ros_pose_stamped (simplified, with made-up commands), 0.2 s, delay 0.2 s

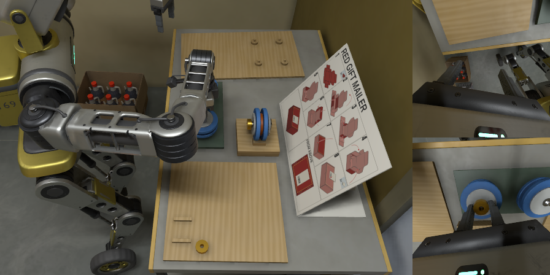R 431 -99 92, 0 0 -100, 6 100 0, 32. L 400 322 141, 0 0 -100, -58 -82 0, 83. Base. Camera 269 -777 909, 15 58 -80, 97 -25 0
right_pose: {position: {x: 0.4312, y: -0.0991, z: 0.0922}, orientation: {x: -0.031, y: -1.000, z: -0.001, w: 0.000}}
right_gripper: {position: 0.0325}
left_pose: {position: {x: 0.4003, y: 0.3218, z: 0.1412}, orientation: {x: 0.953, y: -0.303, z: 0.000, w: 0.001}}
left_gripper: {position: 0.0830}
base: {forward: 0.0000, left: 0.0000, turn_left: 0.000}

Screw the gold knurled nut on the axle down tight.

right_pose: {position: {x: 0.4312, y: -0.0990, z: 0.0924}, orientation: {x: -0.454, y: -0.891, z: -0.001, w: 0.000}}
right_gripper: {position: 0.0265}
left_pose: {position: {x: 0.4004, y: 0.3217, z: 0.1410}, orientation: {x: 0.953, y: -0.302, z: 0.000, w: 0.001}}
